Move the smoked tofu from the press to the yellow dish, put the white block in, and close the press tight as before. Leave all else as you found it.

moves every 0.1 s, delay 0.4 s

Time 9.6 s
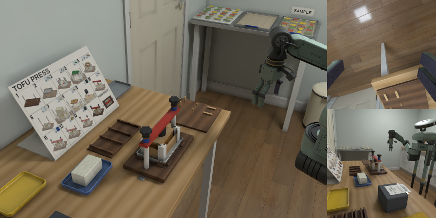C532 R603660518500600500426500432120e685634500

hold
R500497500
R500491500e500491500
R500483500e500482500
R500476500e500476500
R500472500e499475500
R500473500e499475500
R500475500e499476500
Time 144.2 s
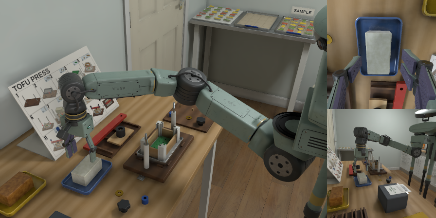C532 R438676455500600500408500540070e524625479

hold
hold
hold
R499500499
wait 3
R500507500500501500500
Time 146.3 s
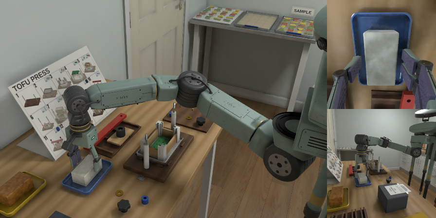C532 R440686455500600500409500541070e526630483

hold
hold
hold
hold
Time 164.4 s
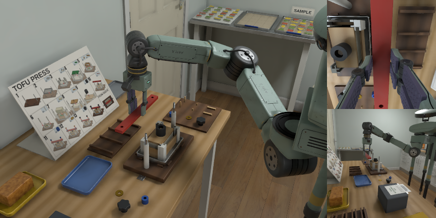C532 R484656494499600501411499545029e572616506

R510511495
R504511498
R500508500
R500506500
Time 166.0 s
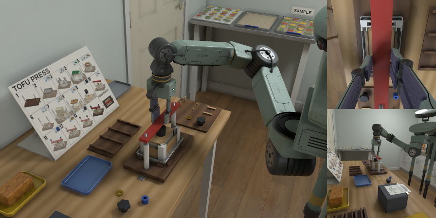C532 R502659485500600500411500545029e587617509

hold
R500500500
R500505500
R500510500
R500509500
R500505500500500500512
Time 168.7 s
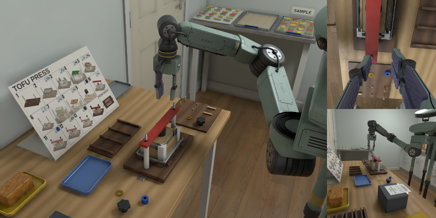C532 R507649511499600500407500537036e593617509

R507539534501495500500
R505544527501495500500
R503546519501495500500
R501541510501496501500
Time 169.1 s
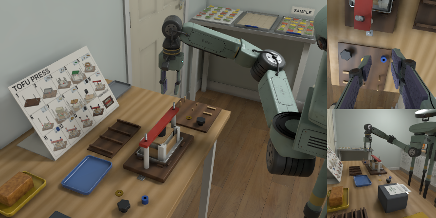C532 R511657531500600499405500531036e595622511

R501533504501497500500
R500522502500498500500
R500511501500499500500
hold
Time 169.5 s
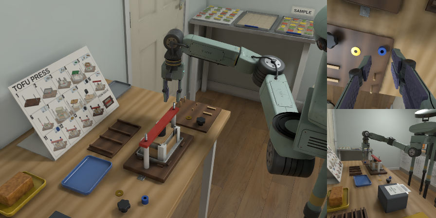C532 R514674543500600500403500524036e597629513

hold
hold
R500508499
R500515499
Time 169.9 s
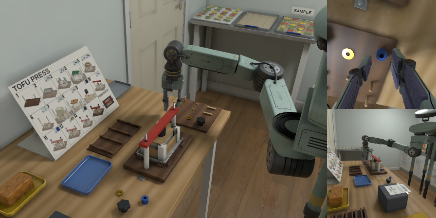C532 R514684544500600500402500520036e598634514

R500518500
R500515500
R500511500
R500506500
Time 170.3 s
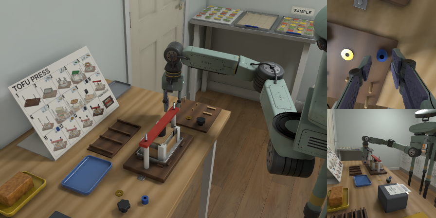C532 R514686544500600500402500520036e599635514

hold
R500501500
R500500500500499500474
hold
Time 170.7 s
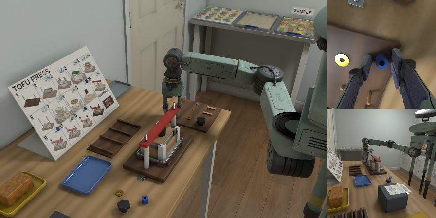C532 R514692544500600500402500520036e599638514

R500500500
hold
hold
hold
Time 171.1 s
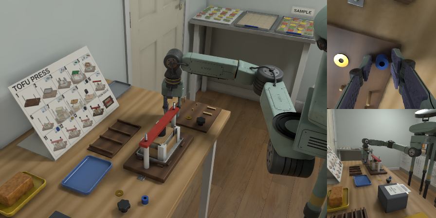C532 R514692544500600500402500520032e599638514

hold
hold
R500490500
R500478499500499500500
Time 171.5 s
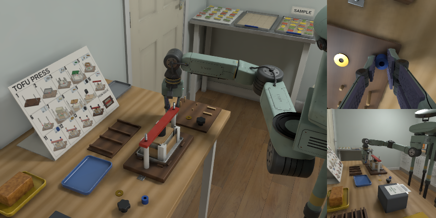C532 R514692544500600500402500520020e599638514

R500464496500496500500
R500456493500494500500
R500450487500493500500
R500450481500493500500
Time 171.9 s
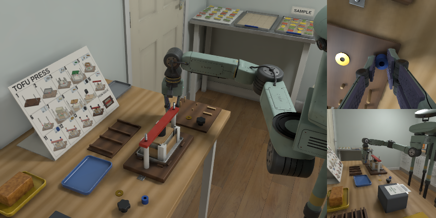C532 R514689544500600500402500519019e599638514

R501454474500493500500
R501457468500493500500
R501463462500494500500
R500469457499494500500
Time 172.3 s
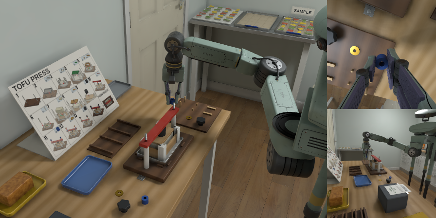C532 R514671540500600500401500511019e599629512

R500477455499493499500
R500486458499494499500
R501498469499496500500
R501506480499497500500
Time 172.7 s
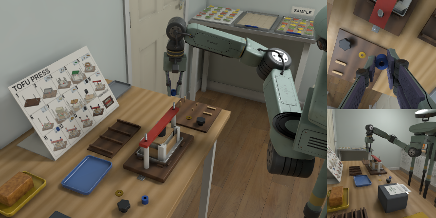C532 R514654526499600501400499502019e600620510

R500511489
R499511496
R499509500
R500506501
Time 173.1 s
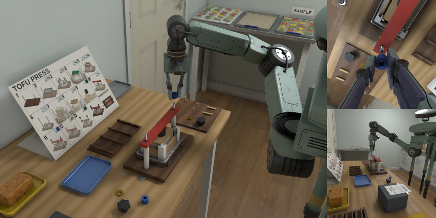C532 R514650511500600501400500494019e601616508

R500504500
hold
hold
hold
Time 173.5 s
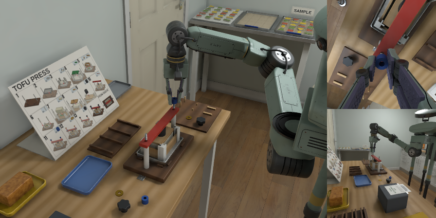C532 R514654509500600500400500493019e601618509

R501507501
R501513501
R500514501
R500510500
R500508500
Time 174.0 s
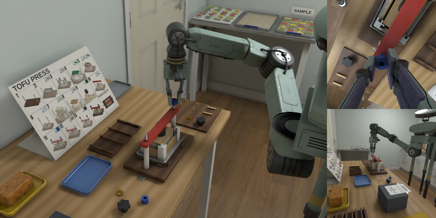C532 R514654509500600500400500493019e601619509

R500507500
hold
hold
hold
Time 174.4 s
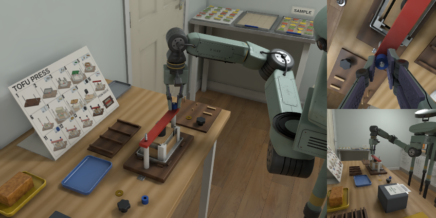C532 R514660509500600500400500493019e602621510

R500500500500500500513
hold
hold
hold
hold
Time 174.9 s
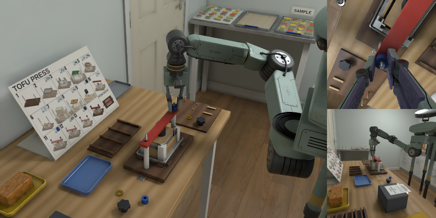C532 R514661509500600500400500493019e602622510

hold
hold
hold
R500492500
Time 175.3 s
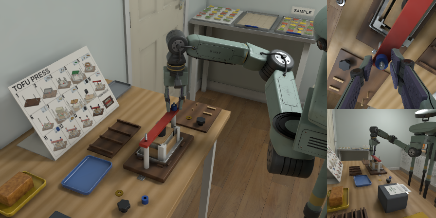C532 R514661509500600500400500493032e602622510

R500483500
R500477500
R501477502500499500508
R505481509500498500500
R510487518500497500500
R517497529500496500500
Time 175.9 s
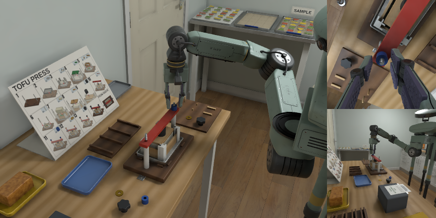C532 R514657509500600500400500493032e602620510

R521507536500495500500e517507501
R522518540500494500500e520502498
R521526538500493500500e520504498
R519534534501493500500
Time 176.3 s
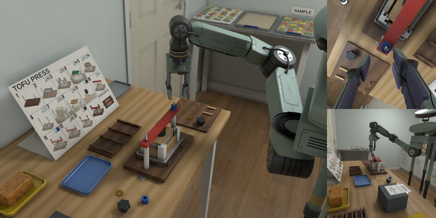C532 R517650514500600500400500490040e602618508

R517539530501493500500
R513544524501493500500
R511546519500494500500
R506544512500494500500
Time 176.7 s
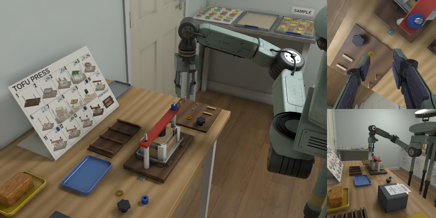C532 R526658530500600500402500481040e610620508

R504541507500495500500
R502531503501496500500
R501521501
R500510500500499500500
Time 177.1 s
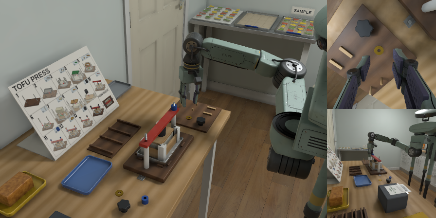C532 R532676539500600499404499472040e615630510

R500503500
hold
hold
R500507500
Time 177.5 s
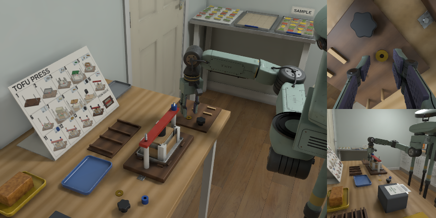C532 R532688541500600500405500468040e617637511

R500514500
R500515500
R500508500501500500500
R500503500
hold
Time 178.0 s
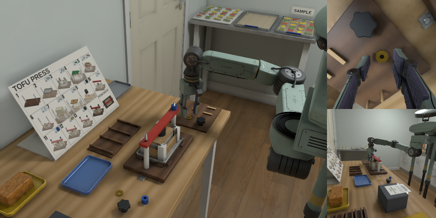C532 R532689541500600500406500467040e617638511

hold
R500501500500500500490
R500501500500500500490
R500501500500500500490
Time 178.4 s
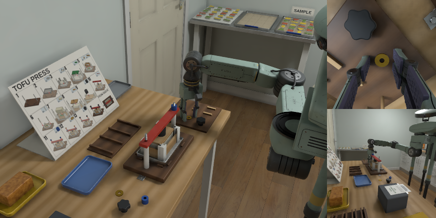C532 R532693541500600501405500467040e618640511

R500501500500500500490
R500501500500500500481
hold
hold
hold
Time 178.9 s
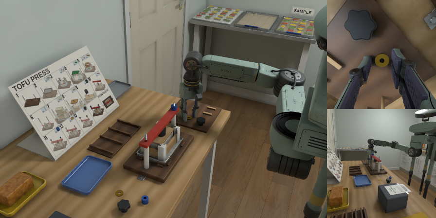C532 R532693541500600500405500467031e618640511

hold
hold
hold
hold
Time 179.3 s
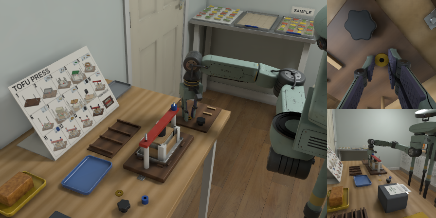C532 R532693541500600500405500467024e618640511

R499490500500499500500
R499477500500498500500
R498462498500496500500
R497454494500495500500
R494447490500494500500
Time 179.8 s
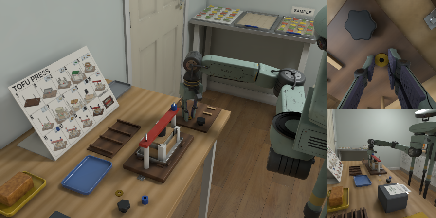C532 R533693541500600500406500467023e618640511

R492447485500493500500
R488450478500493499500
R484456473499493499500
R480462466499493500500
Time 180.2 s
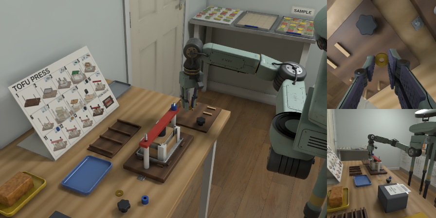C532 R531676539499600501408500462023e616633510

R478470462500494500500
R476480458500494500500
R477490460500494500500
R482501468499495500500
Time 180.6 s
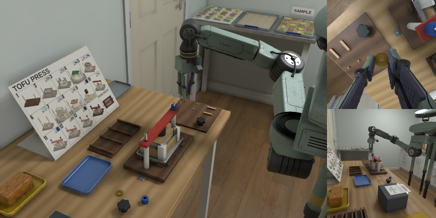C532 R526656530500600500412500453023e611622509

R488508479499497500500
R494512490499498500500
R498512497
R500510500
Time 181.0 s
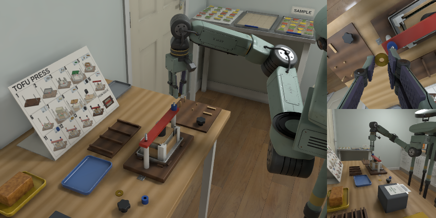C532 R516649513500600501416500445023e603617508

R501507501
hold
R500501500
hold
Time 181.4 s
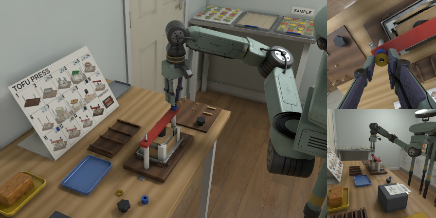C532 R514654509500600500418500443023e601618509

hold
R500503501
R500506501
R500507500
R500504500500500500512
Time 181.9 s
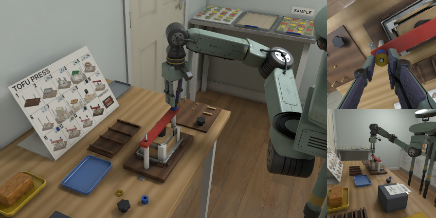C532 R514655509500600500418500443023e601619509

hold
hold
hold
hold
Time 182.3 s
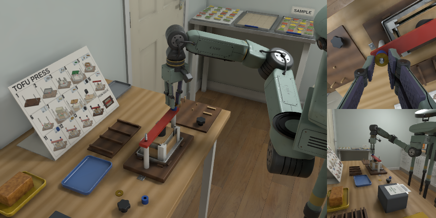C532 R514657510500600500418500443023e601620510

hold
R500492500
R501484500500500500519
R506480503500499500500e504489495
R513483508500497500500
R523489516500496500500
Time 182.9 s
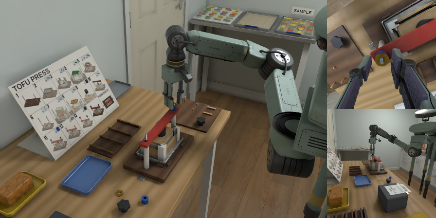C532 R514657510500600500418500443035e601620510

R532497522500495500500
R538508526500494500500e536504495
R539516526500493500500e539502492
R536525523500493500500e536509493
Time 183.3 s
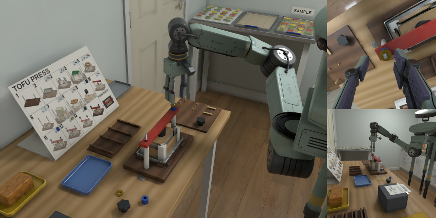C532 R517650511500600500419500442049e603617508

R531533520500493500500e530520497
R524541517500493500500
R518544512500493499500
R512543508500494499500
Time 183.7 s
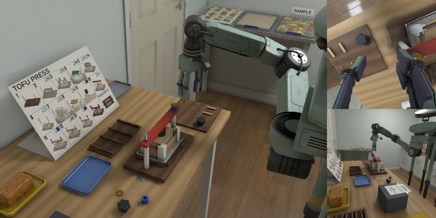C532 R531652521500600500424500435054e616618506

R507538505501495500500
R503530502501496500500
R502520500500497500500
R500510500
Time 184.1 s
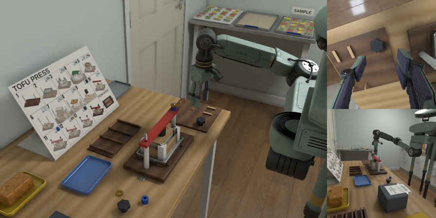C532 R542668528500600500431499428054e627628505

hold
hold
hold
R500508500
